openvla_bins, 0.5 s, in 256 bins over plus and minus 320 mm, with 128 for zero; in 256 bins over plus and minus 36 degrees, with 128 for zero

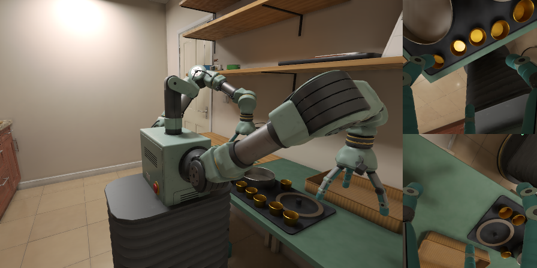R 421 177 596, -1 97 24, -51 -21 84, 142, tips 0 -82 147, 71 41 147, -71 41 147. L 204 83 985, -1 97 24, 51 21 -84, 115, tips 0 67 147, 56 -33 147, -56 -33 147. Base. Camera 546, 1 -97 -24

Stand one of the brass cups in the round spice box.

128 128 128 128 128 128 255 128 128 128 128 128 128 128 128 128 124 132 137 128 128 128 144 128 123 128 123 131 128 133 131 128 128 128 128
